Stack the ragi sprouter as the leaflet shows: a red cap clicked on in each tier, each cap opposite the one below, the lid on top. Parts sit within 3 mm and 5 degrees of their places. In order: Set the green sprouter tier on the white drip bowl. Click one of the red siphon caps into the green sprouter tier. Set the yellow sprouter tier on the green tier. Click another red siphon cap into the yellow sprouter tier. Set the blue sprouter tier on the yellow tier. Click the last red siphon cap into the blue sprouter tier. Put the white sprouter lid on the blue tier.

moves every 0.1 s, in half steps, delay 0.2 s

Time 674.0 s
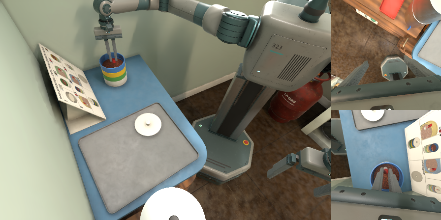C554 R438682457505598481403500477017e507625515 L605651288500600500408500539128e690590281

hold
R503516499
R503536499
R502546501
R503542502
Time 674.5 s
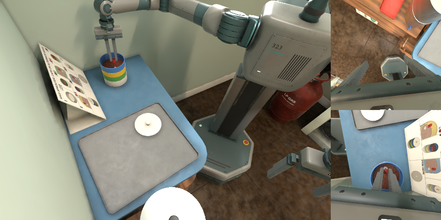C554 R438682457504598481403500477017e507625515 L605651288500600500408500539128e690590281

R503534502
R502526501
R502522501e499510497
R502522501e499510497
R502522501e499510497
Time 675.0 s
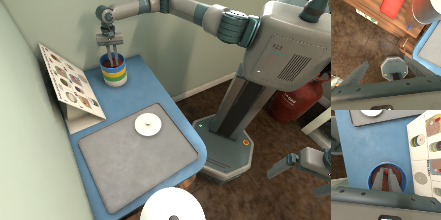C554 R438692457504598481403500477017e507627515 L605651288500600500408500539128e690590281

R502518501e498508496
R502516501
R503514502
R503504502
R503494502
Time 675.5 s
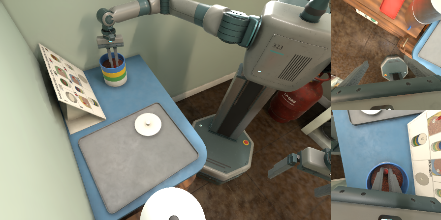C554 R438695457504598480403499477017e507628515 L606651288500600500408500539128e690590281

R503492502
hold
hold
hold
hold
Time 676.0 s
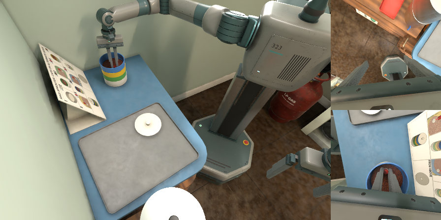C554 R437695457504598480403500477017e508628515 L605651288500600500408500539128e690590281

hold
R501500503
R501502503
R503502502
R503500502500500500515
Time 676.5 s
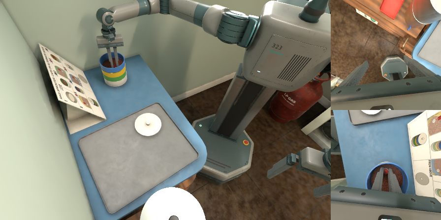C554 R438694458504598481403500477017e508628515 L605651288500600500408500539128e690590281

R503500502500500500508
hold
hold
hold
hold
